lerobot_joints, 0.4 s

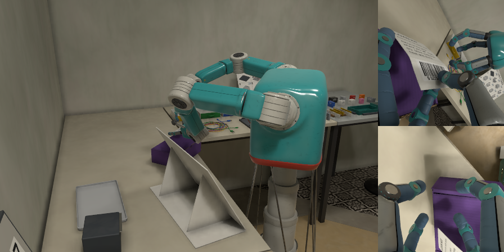R joints 85 58 -88 95 -98 69 112, 543 -259 970, 24 -4 -97, -56 81 -17, 55, tips 0 -34 123, 34 0 123, 0 34 123, -34 0 123. L joints 99 16 -122 97 -27 -51 -21, 492 -118 978, 60 -77 -23, 33 -2 94, 0, tips 0 4 122, 75 0 121, 0 -4 122, -75 0 122. Torso joints 487. Base. Camera -53 1309 1538, 32 -88 -34, -94 -34 -1
{"right_j1.pos": 84.5, "right_j2.pos": 57.5, "right_j3.pos": -87.5, "right_j4.pos": 94.6, "right_j5.pos": -97.9, "right_j6.pos": 68.8, "right_j7.pos": 111.8, "right_grip.pos": 44, "right_thumb_x.pos": 0.0, "right_thumb_y.pos": -34.4, "right_thumb_z.pos": 123.0, "right_index_x.pos": 33.8, "right_index_y.pos": 0.0, "right_index_z.pos": 123.2, "right_middle_x.pos": 0.0, "right_middle_y.pos": 34.0, "right_middle_z.pos": 123.2, "right_ring_x.pos": -34.3, "right_ring_y.pos": 0.0, "right_ring_z.pos": 123.3, "left_j1.pos": 99.3, "left_j2.pos": 15.9, "left_j3.pos": -122.1, "left_j4.pos": 97.2, "left_j5.pos": -26.5, "left_j6.pos": -51.3, "left_j7.pos": -20.5, "left_grip.pos": 0, "left_thumb_x.pos": 0.0, "left_thumb_y.pos": 3.6, "left_thumb_z.pos": 121.7, "left_index_x.pos": 75.4, "left_index_y.pos": 0.0, "left_index_z.pos": 121.5, "left_middle_x.pos": 0.0, "left_middle_y.pos": -4.0, "left_middle_z.pos": 122.0, "left_ring_x.pos": -75.1, "left_ring_y.pos": 0.0, "left_ring_z.pos": 122.1, "t1.pos": 487.2, "forward.pos": 0.0, "left.pos": 0.0, "turn_left.pos": 0.0}

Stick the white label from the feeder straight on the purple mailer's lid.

{"right_j1.pos": 84.5, "right_j2.pos": 57.5, "right_j3.pos": -87.5, "right_j4.pos": 94.6, "right_j5.pos": -97.9, "right_j6.pos": 68.8, "right_j7.pos": 111.7, "right_grip.pos": 44, "right_thumb_x.pos": 0.0, "right_thumb_y.pos": -34.8, "right_thumb_z.pos": 123.5, "right_index_x.pos": 34.2, "right_index_y.pos": 0.0, "right_index_z.pos": 123.2, "right_middle_x.pos": 0.0, "right_middle_y.pos": 34.3, "right_middle_z.pos": 123.3, "right_ring_x.pos": -34.7, "right_ring_y.pos": 0.0, "right_ring_z.pos": 123.3, "left_j1.pos": 98.1, "left_j2.pos": 13.1, "left_j3.pos": -122.7, "left_j4.pos": 95.0, "left_j5.pos": -25.0, "left_j6.pos": -52.8, "left_j7.pos": -22.8, "left_grip.pos": 0, "left_thumb_x.pos": 0.0, "left_thumb_y.pos": -14.4, "left_thumb_z.pos": 108.6, "left_index_x.pos": 75.1, "left_index_y.pos": 0.0, "left_index_z.pos": 121.6, "left_middle_x.pos": 0.0, "left_middle_y.pos": 23.4, "left_middle_z.pos": 98.2, "left_ring_x.pos": -75.0, "left_ring_y.pos": 0.0, "left_ring_z.pos": 122.2, "t1.pos": 487.0, "forward.pos": 0.1, "left.pos": 0.0, "turn_left.pos": 0.0}
